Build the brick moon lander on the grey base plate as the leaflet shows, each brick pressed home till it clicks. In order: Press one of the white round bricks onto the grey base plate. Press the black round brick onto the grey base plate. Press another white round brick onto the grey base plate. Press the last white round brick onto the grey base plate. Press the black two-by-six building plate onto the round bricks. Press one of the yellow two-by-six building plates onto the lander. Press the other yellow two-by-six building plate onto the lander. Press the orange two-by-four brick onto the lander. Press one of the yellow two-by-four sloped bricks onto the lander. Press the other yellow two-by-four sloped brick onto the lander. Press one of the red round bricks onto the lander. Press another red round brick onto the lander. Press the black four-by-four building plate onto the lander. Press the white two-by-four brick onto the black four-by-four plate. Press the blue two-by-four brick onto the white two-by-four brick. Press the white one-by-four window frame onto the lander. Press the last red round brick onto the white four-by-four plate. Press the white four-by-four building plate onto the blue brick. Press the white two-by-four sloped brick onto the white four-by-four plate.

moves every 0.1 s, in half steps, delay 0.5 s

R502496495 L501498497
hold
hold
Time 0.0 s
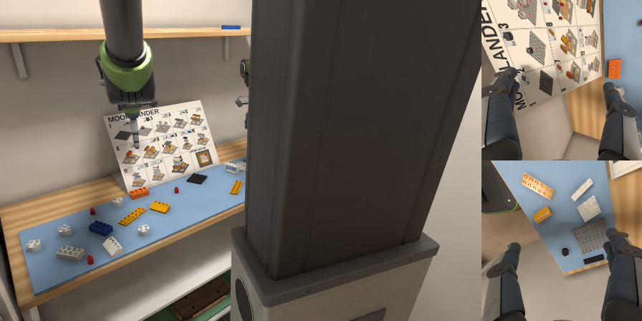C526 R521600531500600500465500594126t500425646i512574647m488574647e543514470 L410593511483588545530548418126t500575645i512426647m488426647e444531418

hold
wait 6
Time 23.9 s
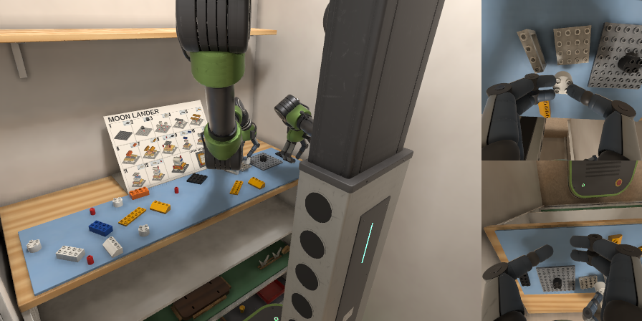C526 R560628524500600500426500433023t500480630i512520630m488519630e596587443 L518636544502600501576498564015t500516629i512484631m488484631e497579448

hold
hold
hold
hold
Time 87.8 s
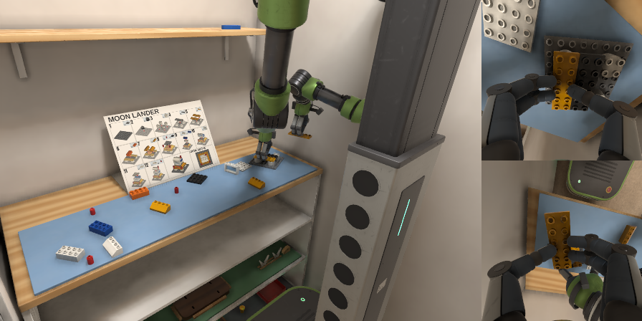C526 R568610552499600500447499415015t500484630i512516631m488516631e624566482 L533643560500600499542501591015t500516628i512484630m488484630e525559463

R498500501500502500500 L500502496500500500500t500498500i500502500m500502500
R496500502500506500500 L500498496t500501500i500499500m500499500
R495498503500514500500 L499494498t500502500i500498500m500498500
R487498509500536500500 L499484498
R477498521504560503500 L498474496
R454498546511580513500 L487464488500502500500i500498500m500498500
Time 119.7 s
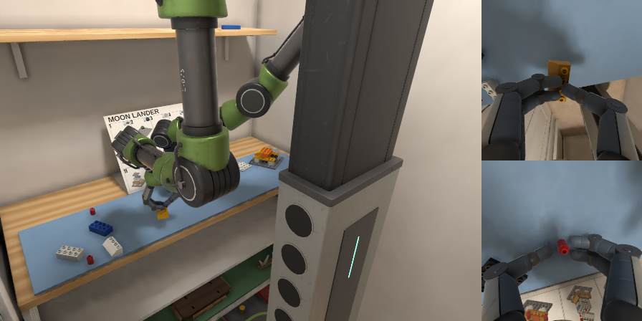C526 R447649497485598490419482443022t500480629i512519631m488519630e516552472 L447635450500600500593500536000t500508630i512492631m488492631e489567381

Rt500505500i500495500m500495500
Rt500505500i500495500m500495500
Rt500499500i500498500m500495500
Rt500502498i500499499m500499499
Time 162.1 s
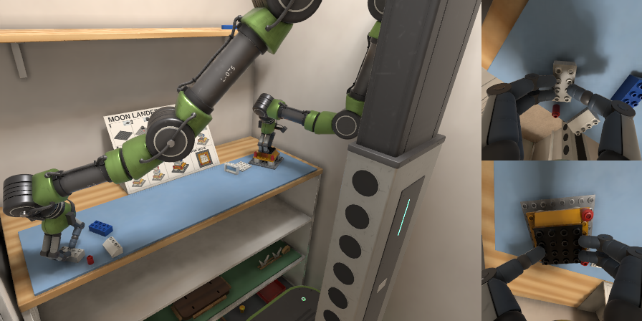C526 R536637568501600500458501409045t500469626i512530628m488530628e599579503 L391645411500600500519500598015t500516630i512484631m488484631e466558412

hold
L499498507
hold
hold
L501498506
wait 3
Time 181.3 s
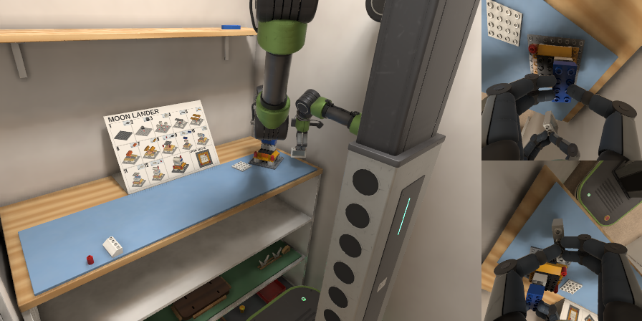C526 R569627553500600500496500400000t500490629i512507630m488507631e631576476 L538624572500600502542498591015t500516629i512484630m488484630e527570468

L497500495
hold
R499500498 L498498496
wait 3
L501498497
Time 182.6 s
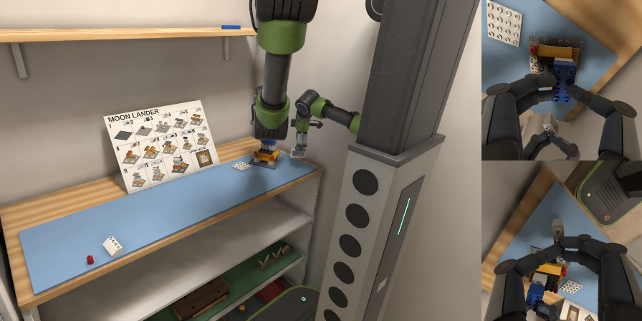C526 R569628553500600500496500400000t500490629i512507630m488507631e631576476 L538624572500600503543498590015t500516629i512484630m488484630e527570468

L498504496
L501506497
L500506496
L500512496498500501500
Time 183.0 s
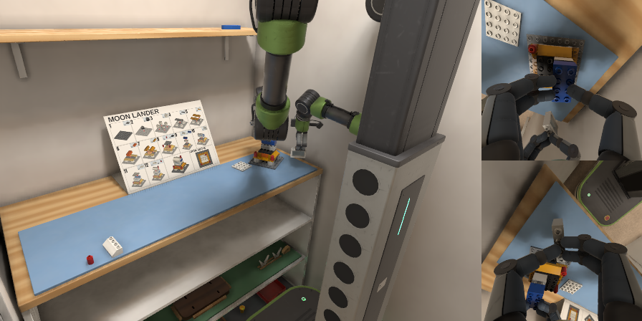C526 R569628553500600500496500400000t500490629i512507630m488507631e631576476 L538625572500600503543497590015t500516629i512484630m488484630e527570467

L499520494
R499498498 L498526492
L497532490496500500500
L498538487
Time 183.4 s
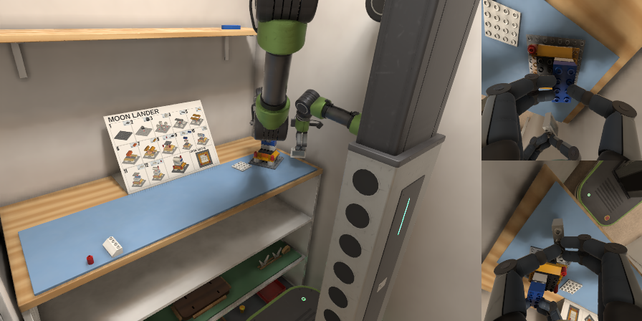C526 R569628553500600500496500400000t500490629i512507630m488507631e631576476 L538626572500600503543497590015t500516629i512484630m488484630e527570467

L498542487
L497540486
hold
L497538486494500501500
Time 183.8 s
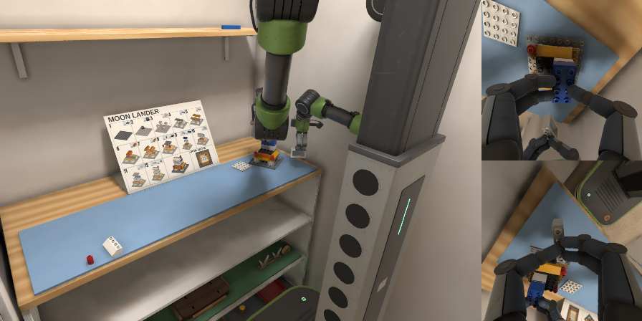C526 R569627553500600500496500400000t500490629i512507630m488507631e631576476 L538627572500600503543497590015t500516628i512484629m488484629e527570468

hold
hold
L498518492497500499500t500496500i500504500m500503500
L501502497500500500500t500499500i500501500m500501500
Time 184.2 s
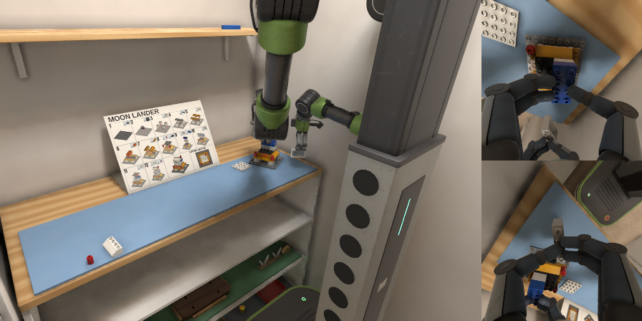C526 R569627552500600500496500400000t500490629i512507630m488507631e631576476 L538627572500600503543497590015t500516627i512484629m488484628e527570468

L499496498t500501500i500499500m500499500
L499494498
L499484498
R499496498 L500472496
R495488498 L492462484500502500500t500501501i500499501
R483474502500504500500 L478462469500504500500t500502502i500498501m500499501
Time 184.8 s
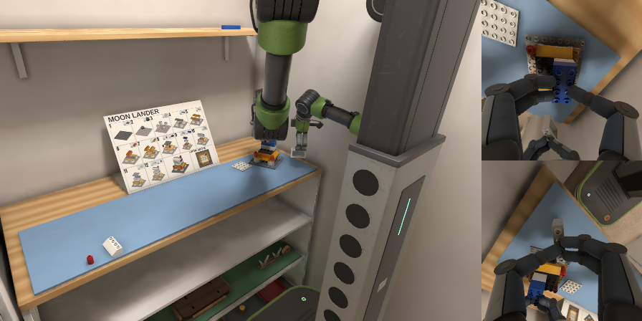C526 R569628553500600500496500400000t500490629i512507630m488507631e631576476 L538627572501600503543497590016t500516627i512484629m488484629e527570468

R455444509502512499500 L451472437498506501500t500503502m500498501
R424418518502520499500 L427486407496510502500i500498501m500498502
R394408526502530499500 L404494380496512502500t500502501
R374416530502538499500 L393498366496512502500m500499501
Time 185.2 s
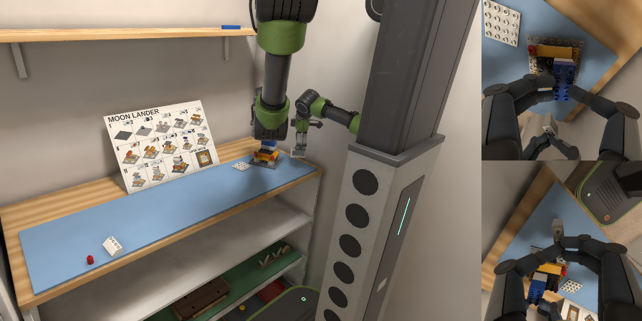C526 R569627553500600500496500400000t500490629i512507630m488507631e631576476 L538624571500600503543497590017t500517627i512483629m488483629e527571467

R368456530502542499500 L388500357495510503500
R376502529502542499500 L387500355495508503500
R403546522502534499500 L386500353495506503500
R434570515502524499500i500498500m500497498 L389500354495502503500
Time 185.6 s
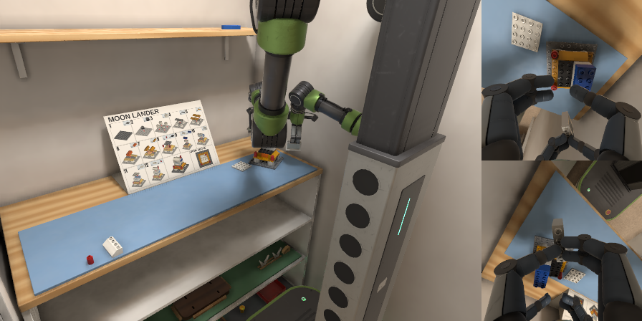C526 R559616556500600501487501401000t500490629i512507630m488507631e623579486 L528620559500600502547498588022t500520629i512481630m488481630e524575456

R466568508500514500500 L389500354493500504500
R486550503t500505497i500497499m500496497 L389498354493496504500
R497528499t500506497i500496498m500495497 L387500355493492504500
Rt500504498i500497499m500496498 L387500355493488504500
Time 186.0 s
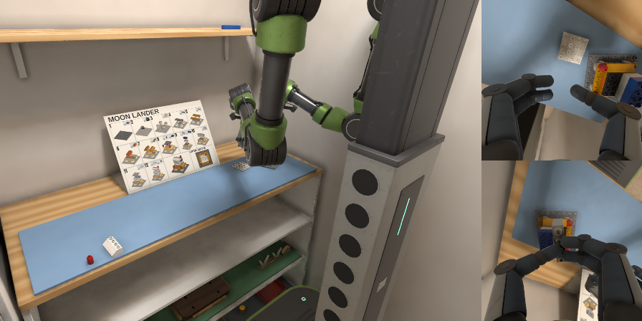C526 R538614561501600501465502406000t500490629i512507630m488507631e603580500 L509620536499600500551500586023t500520629i512481630m488481630e522579438

L385500356493484504500
L385500356493480504500
Ri500497498 L385500354493478504500
L386502353493476504500
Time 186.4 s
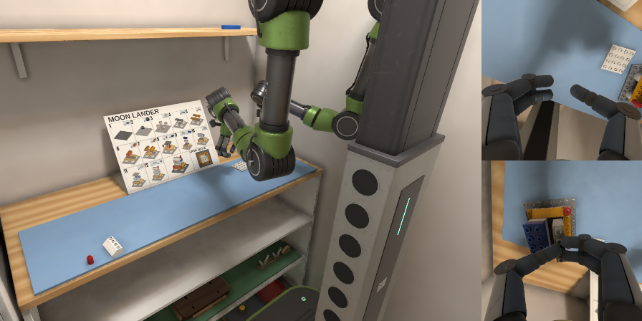C526 R534623562502600501459502409000t500491629i512508631m488507630e600579502 L493620515498600498551503586023t500521629i512481630m488481630e524580427

L385500354493476504500
L385504356492474502500
L385512354492476502500
L385524354492476502500
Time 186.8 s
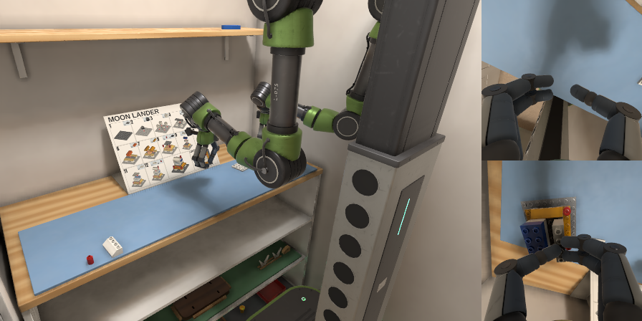C526 R534623562501600501459501409000t500491629i512507631m488507630e600580502 L474620492497600495543506590023t500521629i512481630m488481630e530580421

L385536354492480502500
L385546356492482502500
L385552356492486502500
L385556356
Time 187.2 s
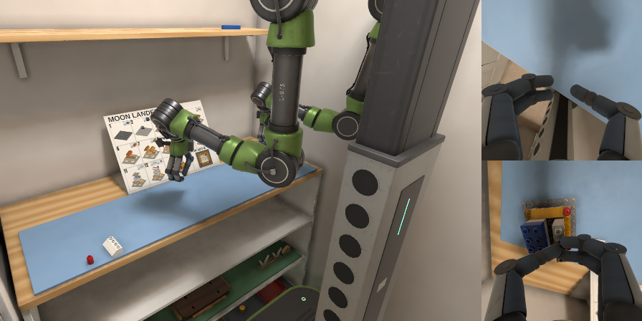C526 R534623562501600501459501409000t500490629i512507631m488507630e600580502 L455621468497600492530509595023t500521629i512481630m488481630e530580423

L385556356495494503500
L387556355493496504500
L394552365493500504500
L406548379
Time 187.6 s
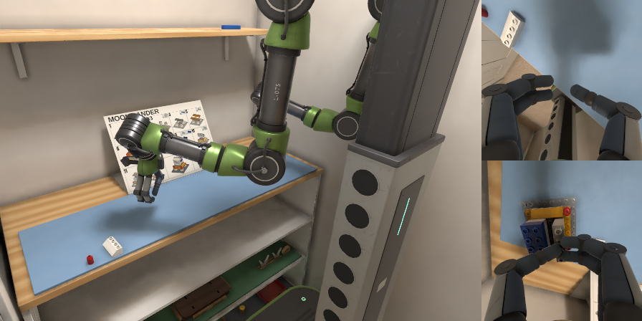C526 R534624562501600501459501409000t500490629i512507631m488507630e600580502 L437627445498599488519512597023t500521629i512481630m488481630e521580426

L431536411
L458524443496502502500
L481510471
L495502489
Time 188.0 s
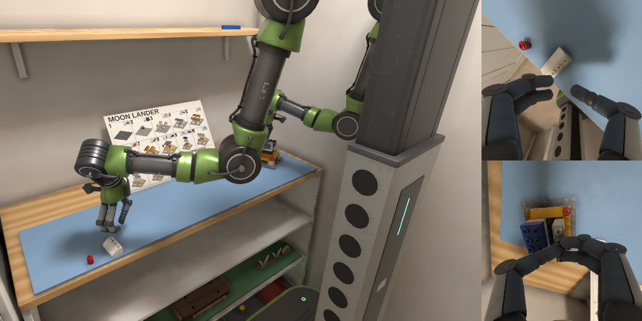C526 R534623562501600501459501409000t500490629i512507631m488507630e600580502 L418636422498599485516515598023t500521629i512481630m488481630e505578423

hold
hold
hold
hold
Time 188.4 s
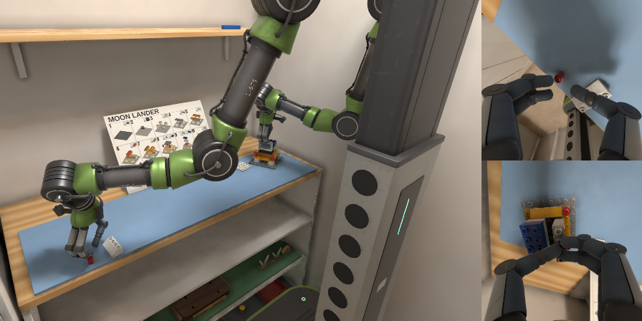C526 R534623562501600501459502409000t500490629i512507631m488507630e600580502 L407642408497599484517517597023t500521629i512481630m488481630e490573418

hold
R503500501 L503498501
R504500503
hold
L504498500
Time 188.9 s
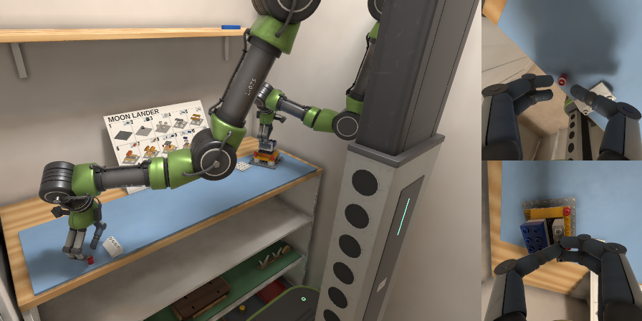C526 R534623562501600501459502409000t500490629i512507631m488507630e600580502 L406643407497598483517517597023t500521629i512481630m488481630e489573417

hold
hold
hold
R504500500502500499500
R504504500
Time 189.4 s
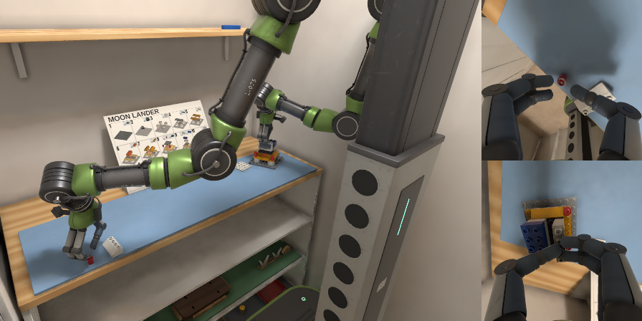C526 R534624562501600501459502409000t500490629i512507631m488507630e600580502 L407643407497598483517517597023t500521629i512481630m488481630e489573417

R504506498502498499500i500497498m500498499
R502506499
R502506499
R503504501500500500500
R503504501
R503504501
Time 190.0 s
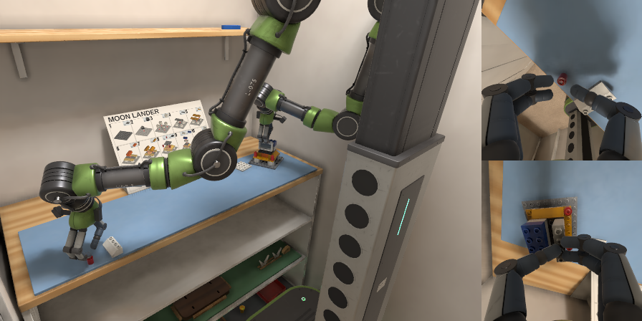C526 R534624562502600502459502409000t500490629i512507631m488507630e600580502 L407643407497598483517517597023t500521629i512481630m488481630e489573417

R502504499
R504506498
R504512498
R506518499499500498500t500505497i500496497m500497498
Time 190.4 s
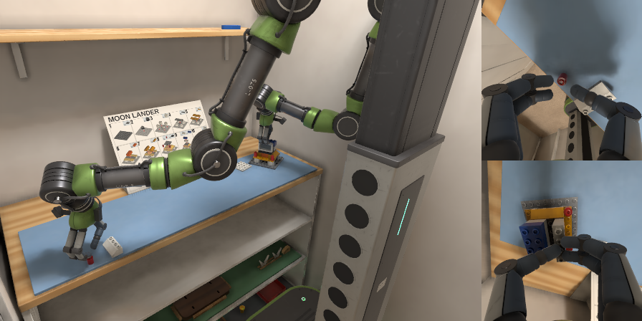C526 R534625562502600502460503409000t500490629i512507631m488507630e600580502 L407643407497598483517517597023t500521629i512481630m488481630e489573417

R506522499m500496498
R508524498t500505497i500495497
R507520496497500499500
R507518496
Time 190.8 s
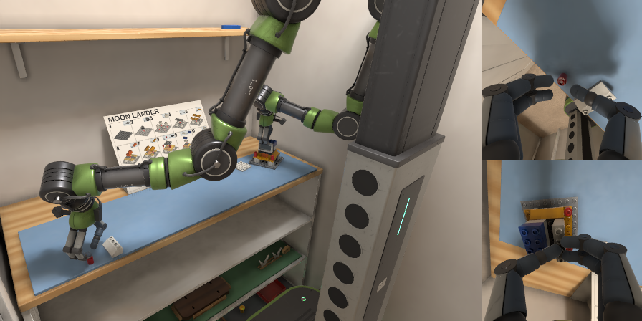C526 R534626562502600502460503409000t500491629i512507631m488507630e600580502 L407643407497598483517517597023t500521629i512481630m488481630e489573417

hold
hold
R505508497t500503499i500497499m500498499
R504500498500500500500t500500501i500499500m500499500
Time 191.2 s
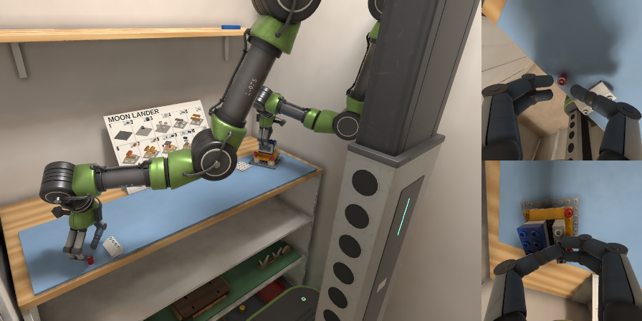C526 R534627562502600502460503408000t500491628i512508630m488507630e600579502 L407643407497598483517517597023t500521629i512481630m488481630e489573417

R502496499t500498500i500502500m500501500
R502494499t500497500i500503500m500503500
R503484501t500495500i500505500m500505500
R502474499i500505500m500506500
R490464494500504500500t500497501i500504500
R474464488500508500500t500496502i500505501m500506501
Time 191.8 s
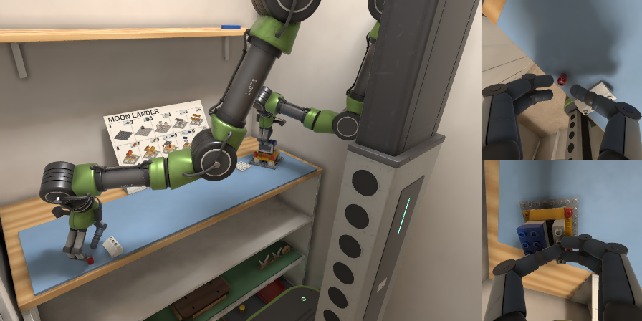C526 R534627562502600502460503408000t500490628i512508630m488507630e600580502 L407643407497598483517517597023t500521629i512481630m488481630e489573417

R443482475499518503500t500488502i500513501m500513501
R414508462497528504500t500482501i500518501m500518501
R394544454497534504500t500485501m500515501
R391572452497536504500
